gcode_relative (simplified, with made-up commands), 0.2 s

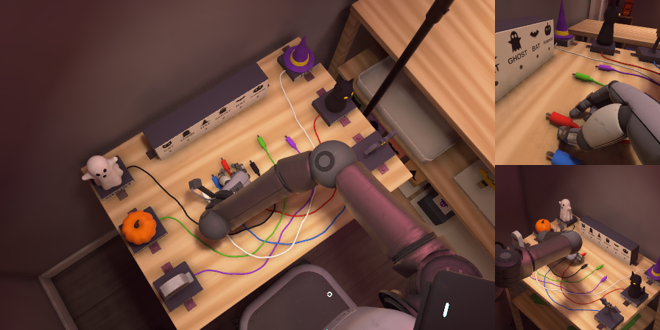R 526 -71 11, 66 -13 -74, -19 -98 1, 9, tips 14 24 104, 13 55 105, 5 37 63, -9 34 56. Base. Camera 270 95 1064, 21 -19 -96, -63 -77 1

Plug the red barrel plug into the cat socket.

G91 G1 X0.0 Y0.0 Z0.0 A0.0 B0.0 C0.0 S2.0
M100 (thumb) 0.0 2.0 0.0
M100 (index) 0.0 -2.0 0.0
